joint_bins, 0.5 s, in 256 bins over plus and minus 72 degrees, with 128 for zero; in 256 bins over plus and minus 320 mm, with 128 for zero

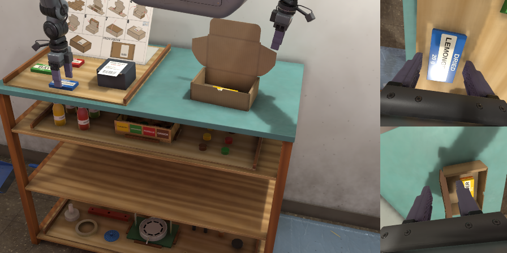R joints 72 30 -89 84 -74 -9 49, 504 -128 225, -1 14 -99, -100 -5 0, 44. L joints 44 79 -109 77 -25 4 10, 218 621 40, -1 -1 -100, 99 14 -1, 74. Torso joints 714. Base. Camera -1023 -435 860, 77 32 -55, 40 -92 2

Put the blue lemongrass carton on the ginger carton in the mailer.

128 128 128 128 128 128 128 120 125 124 128 124 132 128 129 176 128 128 128 128
